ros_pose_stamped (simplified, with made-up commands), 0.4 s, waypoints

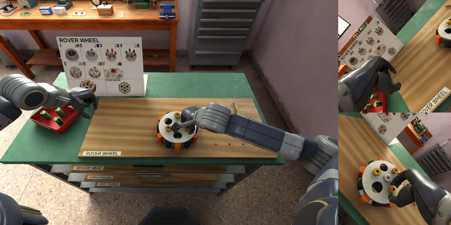R 450 -76 97, -1 -1 -100, 96 29 -1, 26, tips 15 26 124, 24 67 125, 6 68 125, -10 43 56, -22 42 51. L 474 296 174, 0 0 -100, -96 26 0, 17, tips 15 -25 124, 15 -69 126, 6 -43 74, -10 -40 66, -21 -39 59. Base. Head 0 52. Camera 108 0 638, 61 0 -79, 0 -100 0
right_pose: {position: {x: 0.4497, y: -0.0757, z: 0.0969}, orientation: {x: -0.594, y: -0.805, z: 0.007, w: 0.001}}
right_gripper: {position: 0.0260}
right_thumb: {thumb_x: 0.0147, thumb_y: 0.0262, thumb_z: 0.1239}
right_index: {index_x: 0.0236, index_y: 0.0667, index_z: 0.1251}
right_middle: {middle_x: 0.0057, middle_y: 0.0676, middle_z: 0.1246}
right_ring: {ring_x: -0.0102, ring_y: 0.0429, ring_z: 0.0561}
right_little: {little_x: -0.0220, little_y: 0.0420, little_z: 0.0508}
left_pose: {position: {x: 0.4738, y: 0.2963, z: 0.1738}, orientation: {x: -0.607, y: 0.795, z: 0.000, w: 0.002}}
left_gripper: {position: 0.0165}
left_thumb: {thumb_x: 0.0146, thumb_y: -0.0248, thumb_z: 0.1240}
left_index: {index_x: 0.0154, index_y: -0.0692, index_z: 0.1258}
left_middle: {middle_x: 0.0061, middle_y: -0.0434, middle_z: 0.0743}
left_ring: {ring_x: -0.0100, ring_y: -0.0404, ring_z: 0.0660}
left_little: {little_x: -0.0215, little_y: -0.0390, little_z: 0.0595}
base: {forward: 0.0000, left: 0.0000, turn_left: 0.000}
head: {pan: 0.001, tilt: 0.907}

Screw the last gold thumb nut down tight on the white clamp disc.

right_pose: {position: {x: 0.4495, y: -0.0750, z: 0.0975}, orientation: {x: -0.267, y: -0.964, z: 0.001, w: 0.005}}
right_gripper: {position: 0.0278}
right_thumb: {thumb_x: 0.0147, thumb_y: 0.0255, thumb_z: 0.1239}
right_index: {index_x: 0.0236, index_y: 0.0681, index_z: 0.1250}
right_middle: {middle_x: 0.0057, middle_y: 0.0679, middle_z: 0.1246}
right_ring: {ring_x: -0.0103, ring_y: 0.0404, ring_z: 0.0596}
right_little: {little_x: -0.0221, little_y: 0.0410, little_z: 0.0538}
left_pose: {position: {x: 0.4741, y: 0.2966, z: 0.1735}, orientation: {x: -0.607, y: 0.795, z: 0.000, w: 0.002}}
left_gripper: {position: 0.0168}
left_thumb: {thumb_x: 0.0145, thumb_y: -0.0249, thumb_z: 0.1240}
left_index: {index_x: 0.0153, index_y: -0.0690, index_z: 0.1257}
left_middle: {middle_x: 0.0060, middle_y: -0.0435, middle_z: 0.0746}
left_ring: {ring_x: -0.0101, ring_y: -0.0405, ring_z: 0.0660}
left_little: {little_x: -0.0213, little_y: -0.0391, little_z: 0.0600}
head: {pan: 0.003, tilt: 0.907}
